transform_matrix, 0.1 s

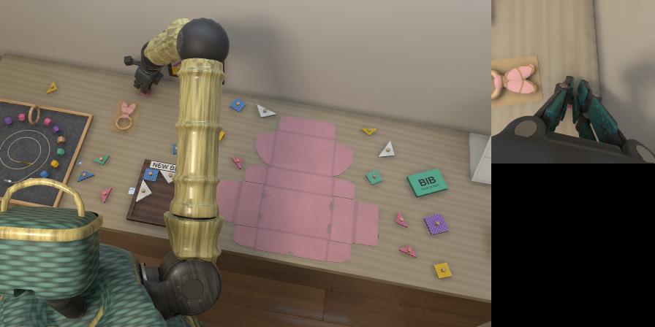R 872 -261 836, 28 24 -93, 65 -76 0, 10. Base. Camera -234 -212 2251, 44 -18 -88, -33 -94 3
matrix: 0.702 0.653 0.284 0.872 0.606 -0.757 0.243 -0.261 0.374 0.001 -0.927 0.836; gripper: 0.010
base: 0.000 0.000 0.000

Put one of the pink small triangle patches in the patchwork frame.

matrix: 0.701 0.653 0.287 0.872 0.606 -0.758 0.243 -0.261 0.376 0.003 -0.927 0.835; gripper: 0.003
